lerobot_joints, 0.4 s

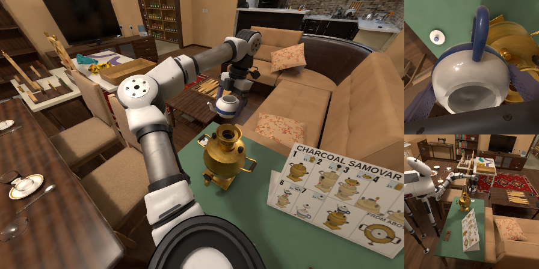R joints -35 111 82 86 68 111 -4, 739 -68 333, -13 16 -98, -77 -64 0, 103. Torso joints 565. Base. Camera 251 5 659, 70 4 -71, 6 -100 0
{"j1.pos": -34.9, "j2.pos": 111.2, "j3.pos": 81.7, "j4.pos": 85.6, "j5.pos": 68.5, "j6.pos": 111.4, "j7.pos": -4.2, "grip.pos": 94, "t1.pos": 565.4, "forward.pos": 0.0, "left.pos": 0.0, "turn_left.pos": 0.0}

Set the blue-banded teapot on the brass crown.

{"j1.pos": -37.2, "j2.pos": 112.5, "j3.pos": 76.9, "j4.pos": 91.3, "j5.pos": 68.5, "j6.pos": 113.7, "j7.pos": 8.6, "grip.pos": 85, "t1.pos": 565.5, "forward.pos": -0.1, "left.pos": 0.1, "turn_left.pos": 0.0}
